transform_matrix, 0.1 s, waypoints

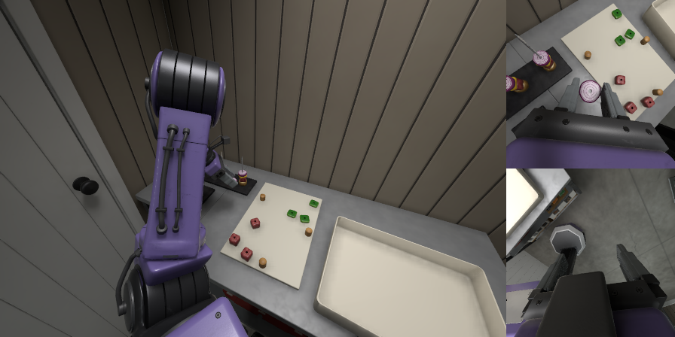R 373 -403 356, 0 0 -100, 0 -100 0, 94. L 355 570 164, 55 -20 -81, -34 -94 0, 41. Base. Head 55 36. Camera 100 72 620, 47 66 -59, 82 -58 0
right matrix: 1.000 0.000 0.001 0.373 0.000 -1.000 0.001 -0.403 0.001 -0.001 -1.000 0.356; gripper: 0.094
left matrix: 0.765 -0.335 0.550 0.355 -0.271 -0.942 -0.197 0.570 0.585 0.001 -0.811 0.164; gripper: 0.041
base: 0.000 0.000 0.000
head: 0.957 0.632

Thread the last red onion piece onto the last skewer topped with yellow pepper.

right matrix: 1.000 0.000 0.001 0.374 0.000 -1.000 0.001 -0.403 0.001 -0.001 -1.000 0.357
left matrix: 0.809 -0.045 0.585 0.357 -0.038 -0.999 -0.024 0.654 0.586 -0.003 -0.810 0.194; gripper: 0.039
head: 0.940 0.626
